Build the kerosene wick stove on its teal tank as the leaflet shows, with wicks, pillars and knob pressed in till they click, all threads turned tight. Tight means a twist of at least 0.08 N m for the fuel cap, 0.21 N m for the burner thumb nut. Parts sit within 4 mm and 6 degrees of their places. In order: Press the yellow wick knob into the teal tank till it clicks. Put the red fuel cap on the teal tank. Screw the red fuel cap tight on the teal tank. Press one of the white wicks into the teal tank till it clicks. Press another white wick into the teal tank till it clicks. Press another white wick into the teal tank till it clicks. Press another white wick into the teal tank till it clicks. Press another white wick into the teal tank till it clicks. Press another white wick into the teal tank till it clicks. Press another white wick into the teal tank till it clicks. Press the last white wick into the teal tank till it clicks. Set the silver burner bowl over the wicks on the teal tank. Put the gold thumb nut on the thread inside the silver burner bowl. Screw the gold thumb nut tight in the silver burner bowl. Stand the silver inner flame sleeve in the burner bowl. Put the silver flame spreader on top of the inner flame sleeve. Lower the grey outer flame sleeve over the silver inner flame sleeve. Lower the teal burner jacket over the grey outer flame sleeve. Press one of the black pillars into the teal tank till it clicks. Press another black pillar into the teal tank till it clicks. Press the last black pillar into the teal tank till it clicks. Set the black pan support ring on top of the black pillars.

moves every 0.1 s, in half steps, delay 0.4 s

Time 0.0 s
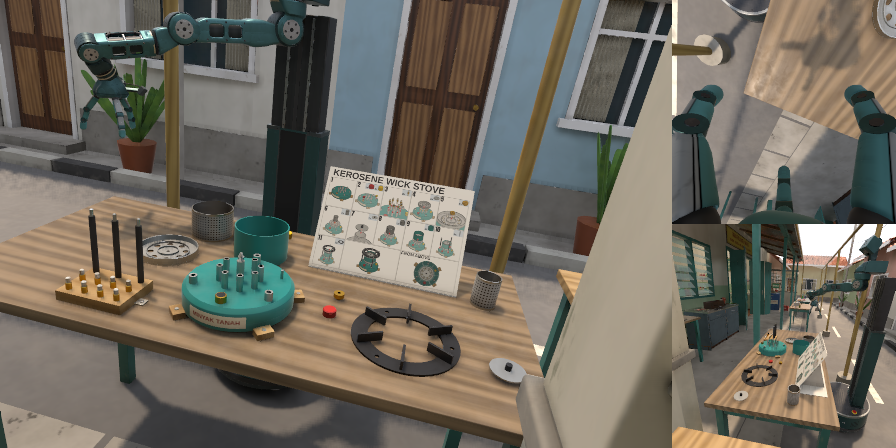C521 R329577609500600500468500405148t500416653i573542653m427542653e378499624

hold
R496502496500504504500t500506500i495497500m505497500
R489504493499508508500t500512500i490494500m510494500
R479508486495518516500t500511500i490494500m510494500
R466508479492528527500t500509500i491495500m509495500
R462510475492534531500t500506500i491495500m509495500e510550499
R464506477492534529500t500505500i491495500m509495500e516568503
R470508480492532527500t500505500i491495500m509495500e512550501
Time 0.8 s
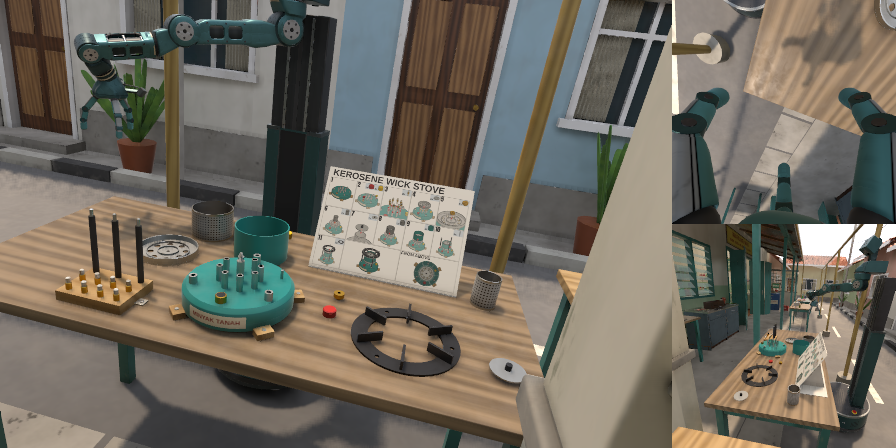C521 R328577608496600499464498407133t500425653i565538653m435537653e378500624

R468502480490536529500t500507500i491495500m509495500e510528499
R466502481489544533500t500508500i490494500m510494500
R469500482485550535500t500508500i490494500m510494500
R473496486483554535500t500508500i490494500m510494500
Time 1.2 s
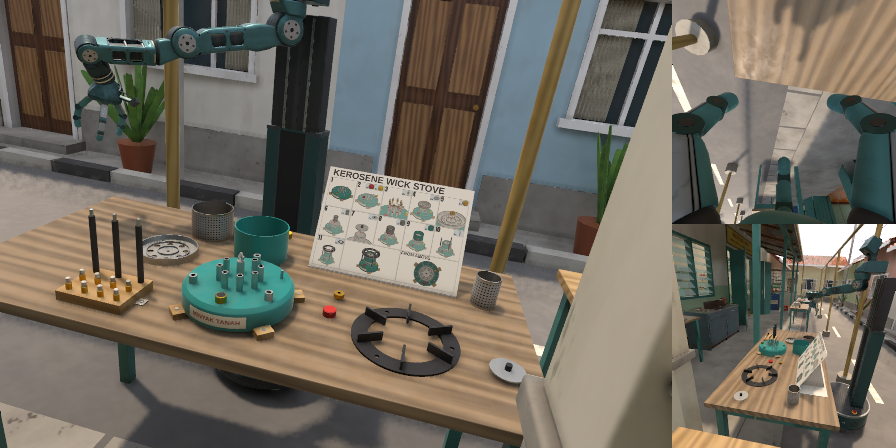C521 R321579604478598498448486416113t500433653i555532653m445532653e380508624

R481496491483556533500t500508500i490494500m510494500
R488494495482556529500t500508500i489494500m511494500
R496494498480556528500t500510500i489494500m511494500
R504492502478556526500t500512500i490494500m510494500
